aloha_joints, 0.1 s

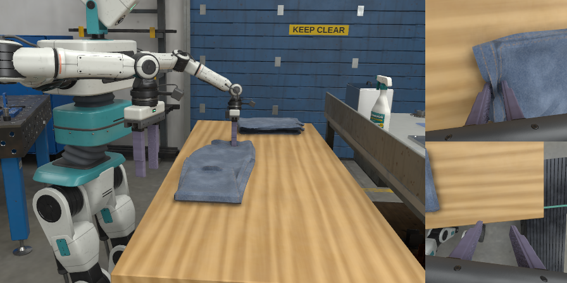R joints 111 65 -109 117 -82 87 50, 399 -301 188, 0 0 -100, 0 -100 0, 58. L joints 92 79 -123 63 -65 64 -10, 377 620 18, 4 -13 -99, 24 -96 14, 23. Torso joints 391. Base. Camera 861 -1160 517, -31 92 -26, 95 32 1
[1.605, 1.387, -2.154, 1.099, -1.138, 1.108, -0.183, 0.18, 1.938, 1.141, -1.900, 2.035, -1.437, 1.511, 0.868, 0.46, 0.391, 0.000, 0.000, 0.000]

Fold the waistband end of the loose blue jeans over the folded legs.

[1.592, 1.384, -2.151, 1.096, -1.116, 1.104, -0.194, 0.17, 1.939, 1.139, -1.899, 2.034, -1.436, 1.512, 0.869, 0.46, 0.391, 0.000, 0.000, 0.000]
